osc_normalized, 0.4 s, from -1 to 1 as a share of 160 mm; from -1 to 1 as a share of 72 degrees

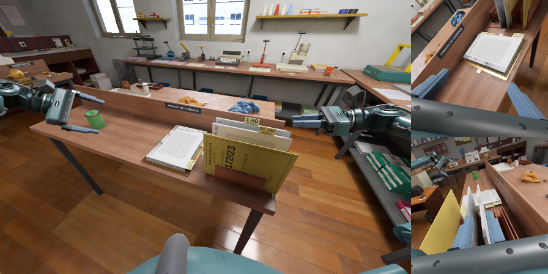R 470 -395 250, 50 83 -25, 85 -52 0, 26. L 637 302 243, 31 -76 -58, -82 9 -56, 110. Base. Head -10 38. Camera 114 -15 506, 78 -14 -62, -17 -99 0

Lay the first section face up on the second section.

[0.006, 0.008, -0.297, -0.007, 0.001, 0.000, 0.53, 0.000, 0.000, 0.000, 0.000, 0.000, 0.000, -1.00, 0.000, 0.000, 0.000, 0.000, 0.000]
